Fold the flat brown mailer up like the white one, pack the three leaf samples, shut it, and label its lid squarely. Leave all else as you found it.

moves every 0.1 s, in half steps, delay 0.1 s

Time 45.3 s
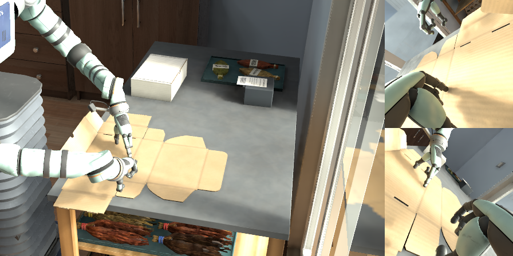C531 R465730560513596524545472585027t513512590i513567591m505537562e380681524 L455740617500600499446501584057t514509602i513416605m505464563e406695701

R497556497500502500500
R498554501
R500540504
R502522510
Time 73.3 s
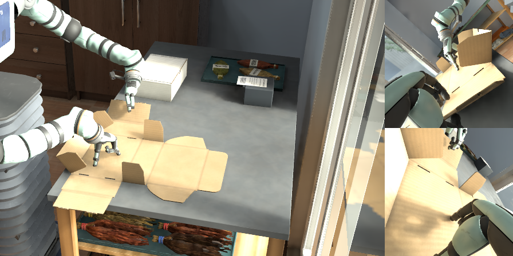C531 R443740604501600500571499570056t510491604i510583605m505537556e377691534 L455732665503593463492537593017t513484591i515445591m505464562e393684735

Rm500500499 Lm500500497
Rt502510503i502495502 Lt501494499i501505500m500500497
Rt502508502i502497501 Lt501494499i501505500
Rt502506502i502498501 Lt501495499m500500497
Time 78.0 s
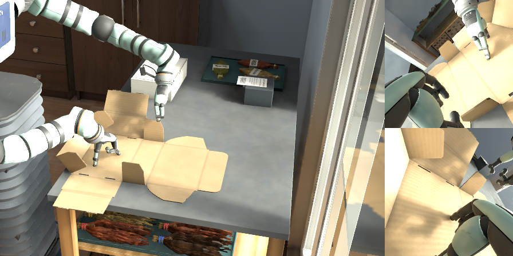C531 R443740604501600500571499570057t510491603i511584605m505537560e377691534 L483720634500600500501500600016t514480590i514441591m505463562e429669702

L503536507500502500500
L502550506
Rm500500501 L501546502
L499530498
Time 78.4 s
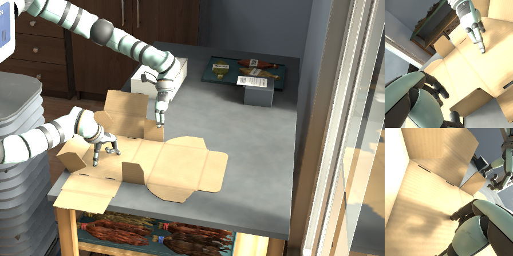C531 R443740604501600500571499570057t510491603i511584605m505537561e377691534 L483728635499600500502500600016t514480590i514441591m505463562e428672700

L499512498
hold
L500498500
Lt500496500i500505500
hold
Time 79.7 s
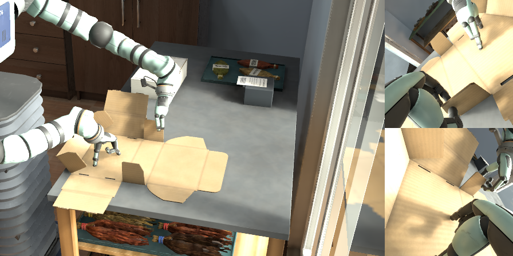C531 R443740604501600500571499570057t510491604i511584605m505537562e377691534 L483731635500600500502500600003t515473590i515453592m505463562e428673698

Lt500496500i501505500
Lt500496500
Lt500496500
Lt500499499i500502499
Lt501497497i501504497m500500498
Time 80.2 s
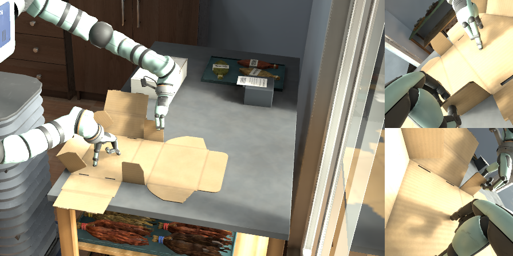C531 R443740604501600500571499570057t510491604i511584605m505537562e377691534 L483731635500600500502500600000t514470591i516457592m505463562e428673698

Lt501495496i501506495m500500497
L497496499502500499500i501506496
L491490499504500500500t501494497i501506496m500500497
L481484501506500500500m500500497
L473480502511500500500
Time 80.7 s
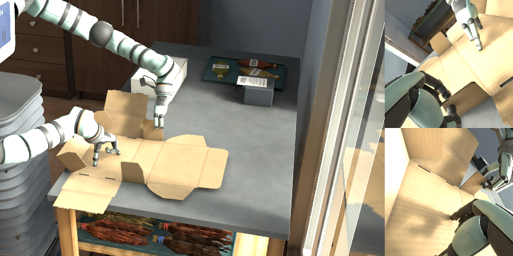C531 R443740604501600500571499570057t510491603i511584605m505537562e377691534 L482730635500600502502498600000t515470590i518458591m506463559e428673698

L464480501513500501500m500500497
L458482501515500501500
L453486501515500499500
L451492501513500499500t502494497i497506496m500500498
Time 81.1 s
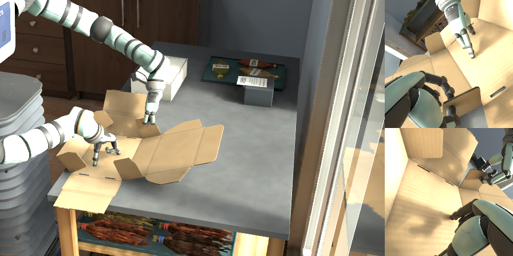C531 R443740604501600500571499570057t511491603i512584605m505537562e377691534 L475726636500599512501488599000t514470590i520458591m506463556e427671704

L452498503510502503500
L455504504
L457510506t503493497m500499498
L460514507
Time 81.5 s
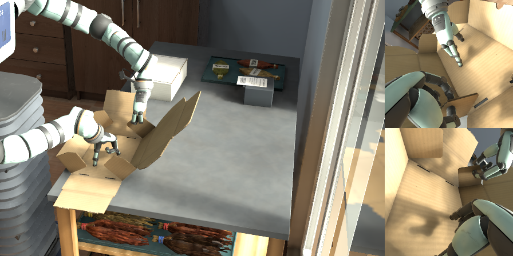C531 R443740604501600500571499570057t511491603i512585605m505537562e377691534 L465726637500598517502483598000t514470590i520458591m506463554e426670709

L464516507
L470518505
L475518503500500500500
L482518503
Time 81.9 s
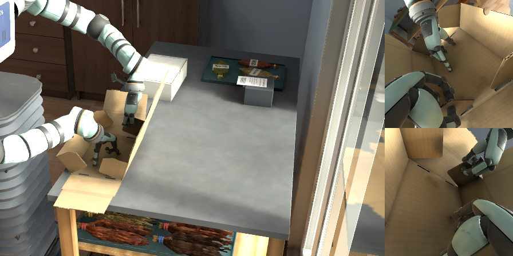C531 R443740604501600500571499570057t511491604i512585605m505537562e377691534 L458730638500599517502483598000t514470590i520458591m506462551e423672713

L486516503t504493497
L491512504
L494508502
hold
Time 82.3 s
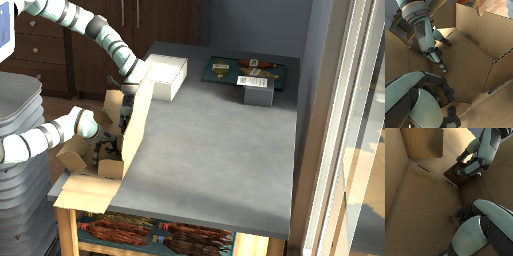C531 R443740604501600500571499570057t510491604i512585605m505537562e377691534 L456731638501598517502483598000t514471590i519459591m506462550e421674715

hold
L498504501t504490496i498506496
L496504500t505488494i499508494
L494506500
L494508502500500500500i500507495
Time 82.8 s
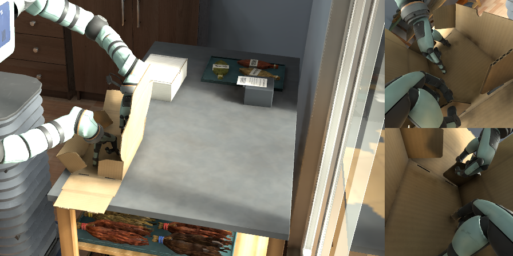C531 R443740604501600500571499570057t511491604i512585605m505537562e377691534 L455732638501598517502483598000t514471591i517459591m506462550e421674715

L496508501i501507496
hold
hold
L501504502
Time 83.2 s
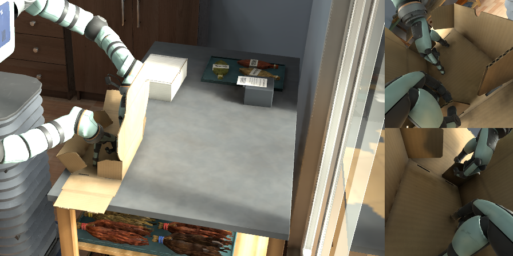C531 R443740604501600500571499570057t511491604i512585605m505537562e377691534 L454732638502598517502483598000t514471591i517459591m506462550e420674715

hold
Re479524519
R497518499e464540535
Re461544543
Re466536539
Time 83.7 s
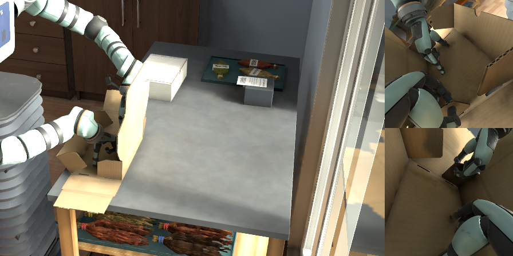C531 R443740604501600500571499570057t511491603i512585605m505537562e374695537 L454732638502598517502483598000t514471591i517459591m506462550e420674715

R497518497 Lt506488493
hold
hold
R497498497t502506502i501496501
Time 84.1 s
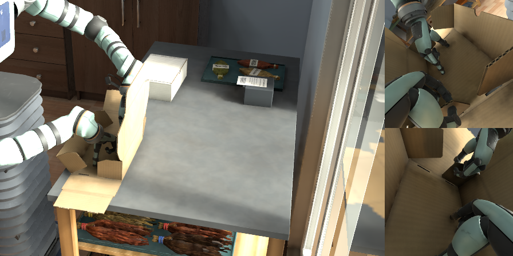C531 R443740604501600500571499570057t511491603i512585605m505537562e370699542 L454732638502598517502483598000t514471591i517459591m506462550e420674715

R496476495501502502500t502517503i501485502m500500499
R494442490511510502500t502529503i502472502m500500497
R491416482520520503500t502536499i502467497e481498479
R487412477523526504500t502528498i502476496m500500497
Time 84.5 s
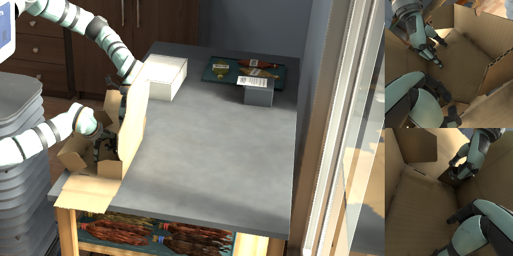C531 R442732602500600505575497566026t513511607i513562608m505537560e368698539 L454732638502598517502483598000t515471591i517459591m506462550e420674715

R490428480520522503500t500481496i499524496m500500503
R495464491t499475494i498530495
Rt499476493i498526494
Rt500492492i500507492
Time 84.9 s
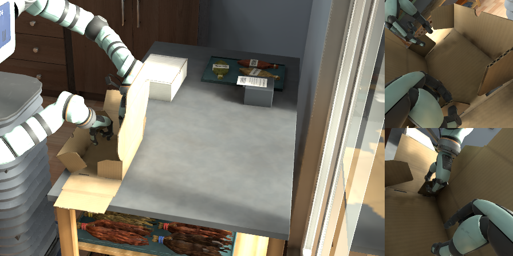C531 R441720600500599517582491556029t513511605i513569606m505536561e366698536 L454732638502598517502483598000t515471591i517459591m506462550e420674715

Rt500500494i500499495 L498498501500500500500
Rt500511499i501489499m500500499
Rt501521496i502479496m500500497
Rt502526494i503475492
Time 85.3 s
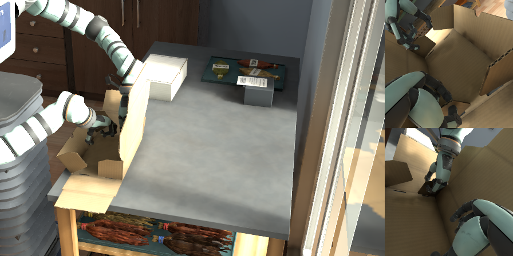C531 R441721600499599517582491556036t513506597i513572598m505537562e366698536 L454732638502598517502483598000t515471591i517459591m506462551e420674716

Ri502482493m500500497
R497494499t499484500i498518501m500500503 L499502503t504485491i501510493
R497486497503504501500m500500503 L498508505t505480487i503514489
R495478493509508501500i498521503 L498510505501498502500
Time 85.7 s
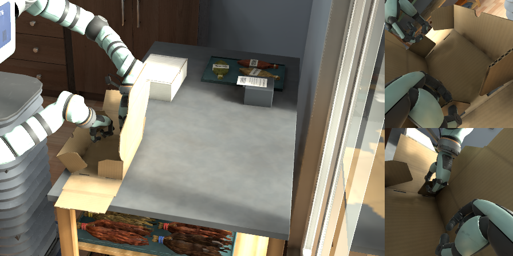C531 R441720599499599517583491556014t514521594i514559595m505536560e366698536 L454732638502599517502483599000t515470591i517459591m506462550e420674716

R487474488518512502500 L500508504t505479486i503515489
R480476482526518505500t500496500 Li503514490
R476486481530520506500 L501506504
R474494482530520506500
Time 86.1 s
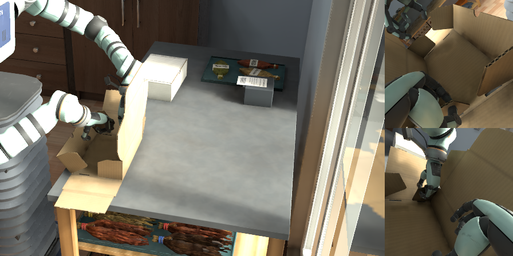C531 R438715597500596529587486546037t513506595i513573596m505537562e361699534 L454733638501599517502483599000t515470591i516459591m506462550e420674716

R475498484530520506500
R475498484530520506500
R475500484529518504500
R473500485529518504500
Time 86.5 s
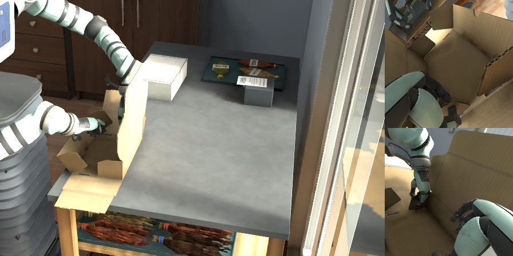C531 R433714594502587550594481529037t513505595i513573596m505537562e348702533 L454733638501599517502483599000t515470591i516459591m506462550e420675716

R473500485530520506500e435512516
R473498485530520506500e437510520
R473500485530520506500
R473500485530518506500
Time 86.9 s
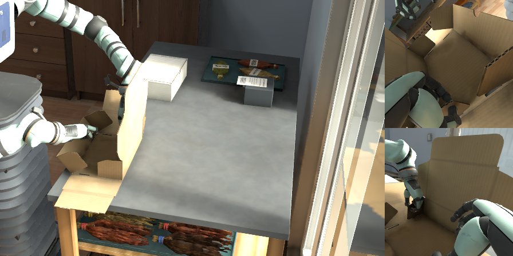C531 R427714591508573568597480510037t513505595i513573596m505537562e333704536 L454733638501599517502483598000t515470591i516459591m506462550e420675716

R473500485530518506500
R473498487530518506500
R473498487530520506500
R479504489529516504500
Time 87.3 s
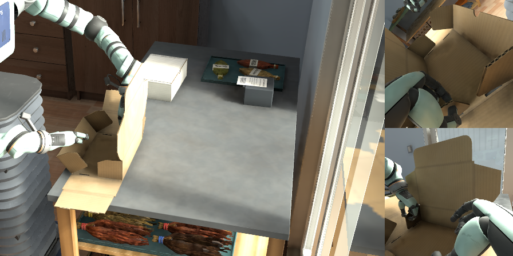C531 R421714588516556581598484492037t513505595i513573596m505537562e321704539 L454733638501599517502483598000t515470591i516459591m506462550e420675716

R498516494532506499500e486498508
R518526497533498496500e514506503
R526528496533496496500
R525524497530498495500 L502506506
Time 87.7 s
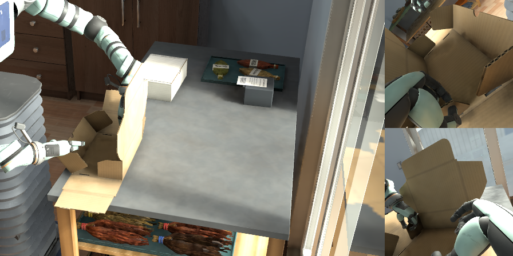C531 R421717586521536591598488483038t513505595i513573596m505537562e317704541 L454733638502599517502483599000t515470591i516458591m506462550e420675716

R516516498 L502506506
R511510500504500499500
R523504500
R535504497
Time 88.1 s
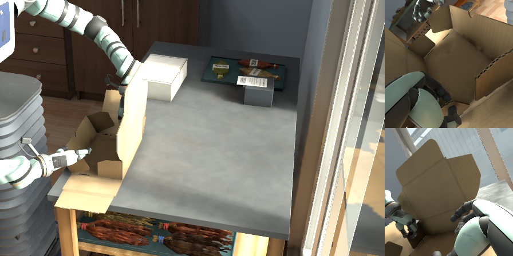C531 R425720585521522595597487482038t513505595i513573596m505537562e321706545 L454733638502598517502483598000t515470591i516459591m506462550e420675716

R541502495
R543504494501500502500
R541510495500500504500
R533514496501500508500
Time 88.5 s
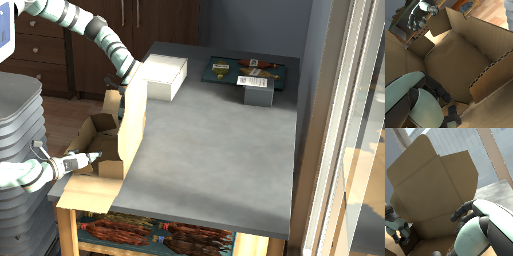C531 R434721584520522595598488482038t514504595i513573596m505537562e330707544 L454733638502598517502483598000t515470591i516458591m506462550e420675716

R518514497502500512500t498501500
R506514500501500515500
R502514499501500515500t495501500
R500514500501500513500
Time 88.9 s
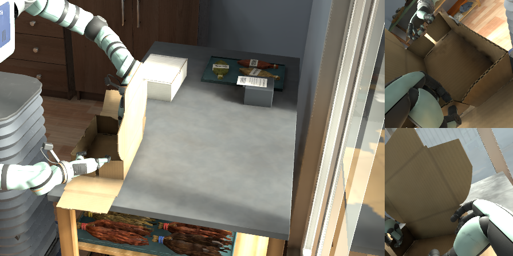C531 R439724583518522596598497482037t517505595i513573596m505537562e336706541 L454733638502598517502483598000t515470591i516458591m506462550e420675716

Rt492500500i499501500
R499508503499500503500
R499508503501500502500t491500499 Lt505479484
Rt490500499i497503500
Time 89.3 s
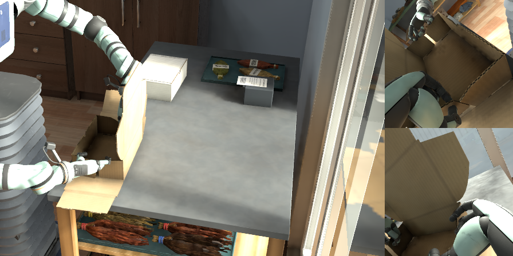C531 R439725583517523596598503482036t517505596i515572596m505537562e337706539 L453733638502598517502483598000t515470591i516458592m506462550e420675716

Rt490499499
Rt489499499
Rt489499499i496504500 L503502503t503485491i502510493
Rt488499499 L503498503t501496498i501503498m500500501
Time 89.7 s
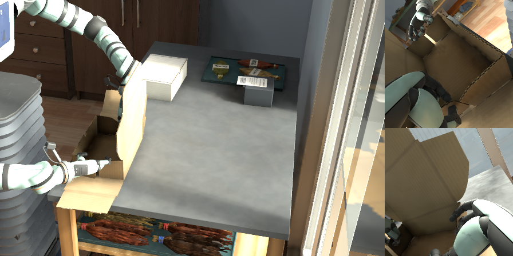C531 R439725583517523596598503482036t516505595i515572596m505537562e337705539 L453733638502598517502483598000t515470591i516458592m506462550e420675716

Ri495504500 L503494503t500501500i500499500
Rt488499499i495504499 L503490501t501502499
Rt488499499 L502478499t501502499i500498500
Rt488499499i494504499 L500456500t500502499i499497500
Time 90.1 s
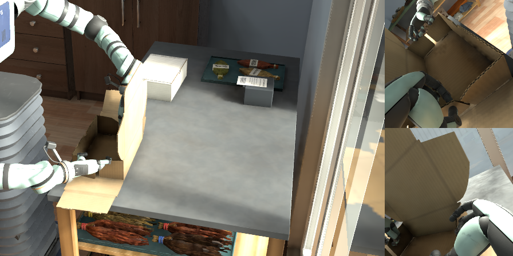C531 R439725583517523596598503482037t514505595i515573597m505537562e337705539 L454732639501598518502482598000t515472591i516457592m506461551e420674716

Rt488500499 L499434503496498501500t499506500i498490500m500501503
Ri494505499 L498420511485496501500t499510501i498486500m499501505
Rt488500499i494505499 L496416523473494502500t499509501i498487500m499502508
L495428538466494500500t499504500m499501507
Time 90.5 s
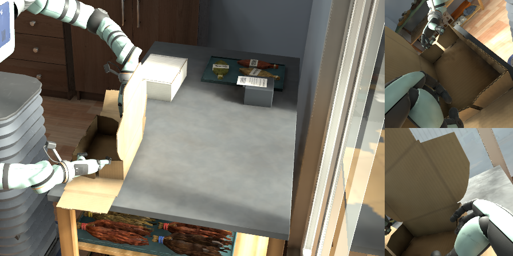C531 R439725583517523596598503482037t514505595i513572596m505537562e337705539 L454719640501599513500487599009t515477591i515449592m506462554e421668721

Rt487500498 L494442547466496500500t500500499m500500506
Ri494506499 L494454552464496501500
L494462556463496499500m500500502
Rt488499498 L496468563463498499500
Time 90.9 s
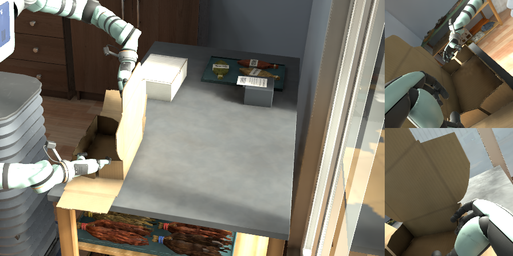C531 R439725583517523596598503482037t513505595i513573596m505537562e337705539 L452706649501599487496513599016t514481591i514441592m505463561e411665736

Ri495506499 L499478571463500499500
L506494583465500498500
Ri495507499 L510508595468502499500
Rt488498499 L513516602468504499500
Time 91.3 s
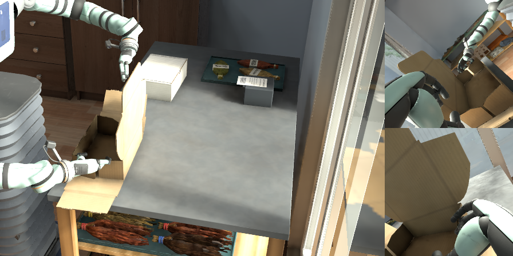C531 R439725583517523596598503482037t513506595i512573596m505537562e337705538 L452701664502592461496539592016t514481590i514441592m505463562e396666746

L514518593472504500500e464538495
L509512552485502499500e482528492
hold
hold
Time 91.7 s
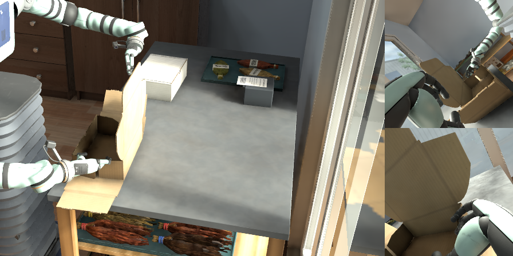C531 R439725583517523596598503482038t513505595i512573596m505537562e337705538 L454703681501583444499556583016t514481590i514441592m505463562e388673746

Ri496507500
Rt489499499 L502500499
hold
Lt500501502i500498503m500500502
